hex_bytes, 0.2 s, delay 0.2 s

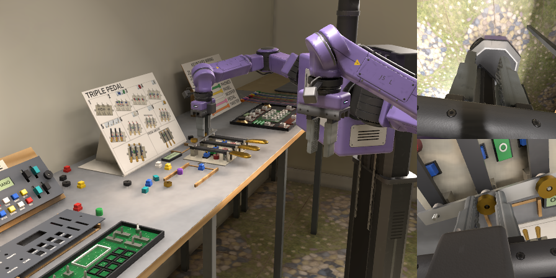R -19 526 1784, 0 100 0, -55 0 -84, 25. L 235 332 1004, 0 100 0, -76 0 65, 27. Base. Camera 597, 0 30 96, 100 0 0

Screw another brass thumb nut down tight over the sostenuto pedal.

7FA7FE8007FB7FBD4CFFF800800800800800800B53800800800
